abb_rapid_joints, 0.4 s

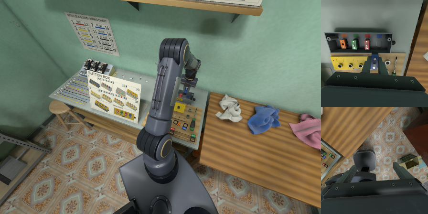R joints 3 2 15 97 -20 86 14, 376 -240 1176, 0 0 -100, 0 -100 0, 110. L joints 25 37 -9 80 -14 54 11, 473 480 917, -1 0 -100, 58 -82 0, 19. Torso joints 555. Base. Head 60 55. Camera 9 63 1557, 29 49 -82, 86 -50 0
T_ROB_R: MoveAbsJ [2.8,2.0,14.8,96.9,-20.2,85.7,14.5], vmax, fine, tool0;
T_ROB_R: g_MoveTo 110.0;
T_ROB_L: MoveAbsJ [25.2,37.4,-9.3,79.8,-14.2,53.6,10.7], vmax, fine, tool0;
T_ROB_L: g_MoveTo 19.0;
Set_torso [554.8];
Set_base [0.0,0.0,0.0];
Set_head [59.7,55.2];

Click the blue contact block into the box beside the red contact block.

T_ROB_R: MoveAbsJ [2.8,2.0,14.8,97.0,-20.1,85.7,14.4], vmax, fine, tool0;
T_ROB_L: MoveAbsJ [25.0,45.9,-10.0,72.9,-12.6,51.5,15.4], vmax, fine, tool0;
T_ROB_L: g_MoveTo 0.0;
Set_base [-0.1,0.0,0.0];
